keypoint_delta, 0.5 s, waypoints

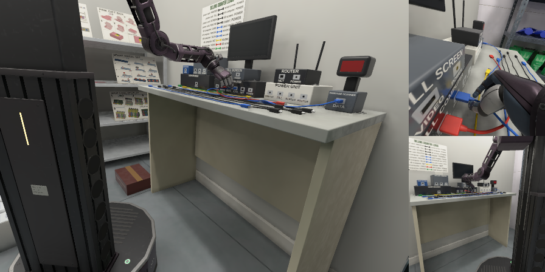R 131 52 954, 46 85 25, 48 0 -88, 2, tips 13 28 104, 13 50 105, 6 36 62, -8 34 55, -18 33 50. Base. Camera 939, 2 31 95, 100 -6 0

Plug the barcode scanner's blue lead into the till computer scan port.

R506499508501500495497500503t504531484i507469483m500500496r500500497l500500498
